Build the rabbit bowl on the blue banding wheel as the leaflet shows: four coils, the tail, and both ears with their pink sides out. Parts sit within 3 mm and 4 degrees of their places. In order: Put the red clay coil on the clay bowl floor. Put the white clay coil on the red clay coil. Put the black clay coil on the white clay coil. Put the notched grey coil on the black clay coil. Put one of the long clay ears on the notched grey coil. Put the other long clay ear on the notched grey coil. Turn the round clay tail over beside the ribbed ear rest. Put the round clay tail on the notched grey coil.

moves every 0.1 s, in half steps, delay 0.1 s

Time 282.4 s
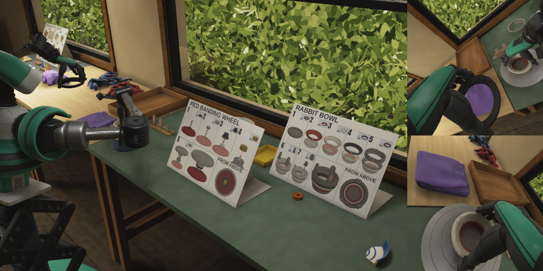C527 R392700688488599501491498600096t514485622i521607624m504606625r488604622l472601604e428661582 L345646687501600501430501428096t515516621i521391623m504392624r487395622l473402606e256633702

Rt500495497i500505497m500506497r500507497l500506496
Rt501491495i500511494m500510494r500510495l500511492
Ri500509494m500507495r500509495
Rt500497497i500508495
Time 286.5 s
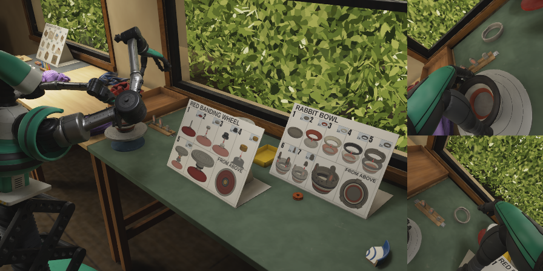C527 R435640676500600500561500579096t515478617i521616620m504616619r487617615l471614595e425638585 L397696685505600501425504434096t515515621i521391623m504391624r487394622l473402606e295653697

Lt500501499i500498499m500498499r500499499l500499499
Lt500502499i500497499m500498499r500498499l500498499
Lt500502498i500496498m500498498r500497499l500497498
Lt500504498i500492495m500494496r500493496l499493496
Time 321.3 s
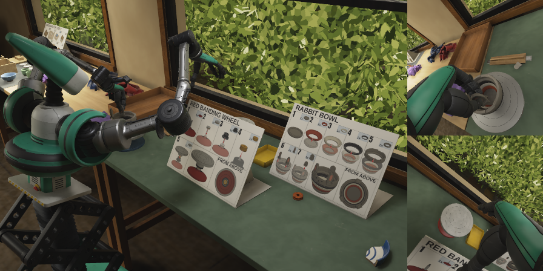C527 R491640646500600500575500566096t515478617i521617619m504616619r487617615l471614595e465638558 L395677675502600504483504402003t515462624i523443625m506445625r490457556l478459551e319611694

L496502497498498502500
hold
hold
L502514498502498500500
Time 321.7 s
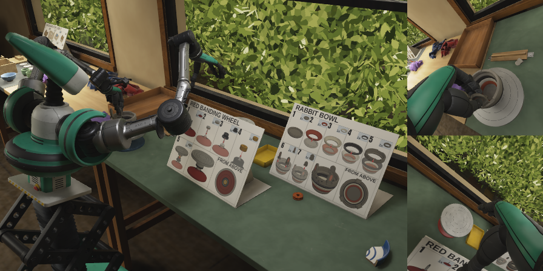C527 R491640646500600500575500566096t515478617i521617619m504616619r487617615l471614595e465638558 L394678674502600503484503401003t515462624i523443625m506445625r490457556l478459551e320611694

L503526496t500486495i499508497
L502530498502498498500
L500522500
L500510500
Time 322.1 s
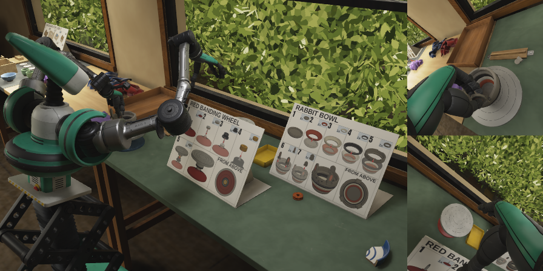C527 R492640646500600500575500566096t515478617i521617619m504616619r487617615l471614595e465638558 L395682673502600504486505401003t514462624i524444625m506445625r490457556l478459551e322611694

hold
hold
hold
L500504500
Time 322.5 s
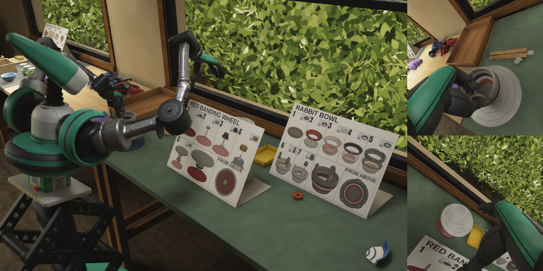C527 R491640646500600500575500566096t515478617i521617619m504616619r487617615l471614595e465638558 L395683673502600505486505401003t514462624i524444625m506445625r490457556l478459551e323612694

L500506500t501489497i499505498m500506498
Lt500496499i500502499m500502499
Lt500501500i500499500m500499500
Li500498500
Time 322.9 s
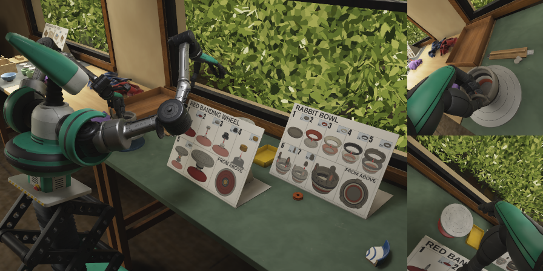C527 R491640646500600500575500566096t515478617i521617619m504616619r487617615l471614595e465638558 L395684673502600504486505401004t514463624i524444625m506444626r490457556l478459551e323612694

Lt500502500i500498500m500498500
Lt500502500i500498500m500498500
Lt500505500i500495500m500493500r500501501l500501501
Lt500507500i500493500m500492500r500501502l501502503
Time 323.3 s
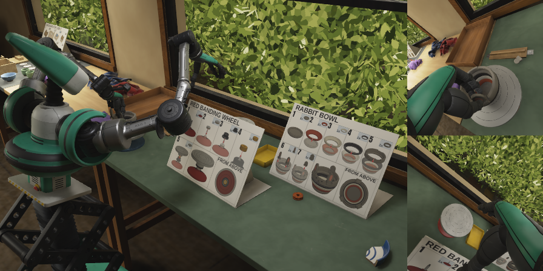C527 R492640646500600500575500566096t515478617i521617619m504616619r487617615l471614595e465638558 L395684673502600504486505401010t514466624i524441625m506441626r490457556l478459551e323612694

Lr500502506l501502505
Lt501504500r500501504
Lr500503504
Lr500502503l500500502
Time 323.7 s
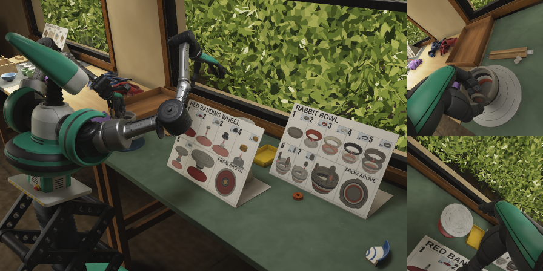C527 R491640646500600500575500566096t515478617i521617619m504616619r487617615l471614595e465638558 L395684673502600504486505401023t515472624i524434625m506434626r490459561l479461556e323612694

L498496500i499499500r500501503
L498480500l500500502
L498460500l500500502
L500440500r500499501e480480488
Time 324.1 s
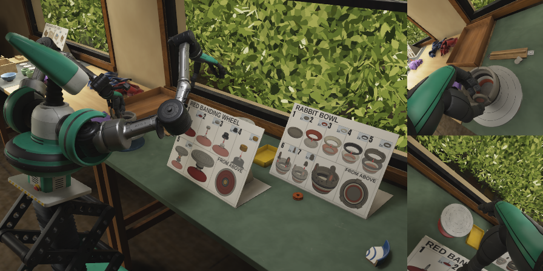C527 R492640646500600500575500566096t515478617i521617619m504616619r487617615l471614595e465638558 L394682673502600504486505401024t515473624i523434625m506434626r490461564l478461558e323612694

L500430498r500499501
L500450498r500499501
hold
L500498500
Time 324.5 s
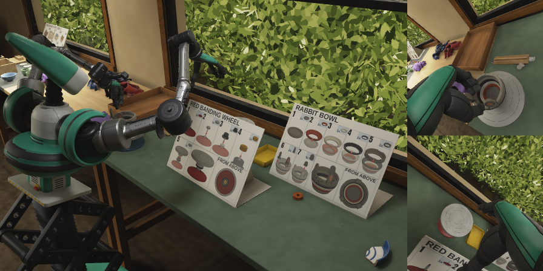C527 R491640646500600500575500566096t515478617i521617619m504616619r487617615l471614595e465638558 L394671673502600505486505401024t515473624i523434625m506434626r490460566l478461559e319608692

hold
hold
Lt500501500i500498501m500500499
Lt499509502i499489503m499509493
Lt500523502i497475502m499519477
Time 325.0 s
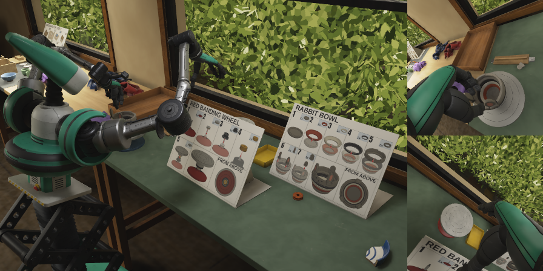C527 R491640646500600500575500566096t515478617i521617619m504616619r487617615l471614595e465638558 L395671673502600505486505401025t515473624i523432626m506435625r490460566l478461559e319608692

Lt500531500i495469499m500519462
Lt501530497i495474496m501512463
Li495486496
Lm500502491
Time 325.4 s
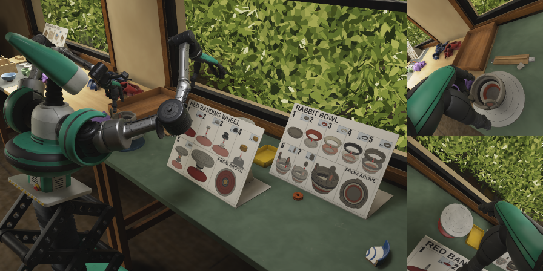C527 R492640646500600500575500566096t515478617i521617619m504616619r487617615l471614595e465638558 L395671673502600505486505401065t515507624i518397625m506456583r490460566l478461559e319608692

Li498498499m500500495
Lm500499495
hold
hold
